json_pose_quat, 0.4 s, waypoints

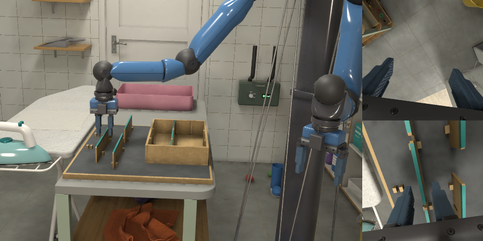R 575 -462 85, -1 0 -100, -66 75 0, 32. L 493 324 148, 0 0 -100, 0 100 0, 94. Base. Camera 1490 741 585, -71 -64 -29, -68 73 4
{"right": {"position": [0.575, -0.462, 0.085], "rotation": [0.003, 0.355, -0.935, 0.001], "gripper": 0.032}, "left": {"position": [0.493, 0.324, 0.148], "rotation": [0.000, 0.000, -1.000, 0.000], "gripper": 0.094}, "base": [0.000, 0.000, 0.000]}

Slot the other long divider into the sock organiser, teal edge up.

{"right": {"position": [0.575, -0.462, 0.040], "rotation": [-0.001, 0.351, -0.936, 0.001], "gripper": 0.000}}
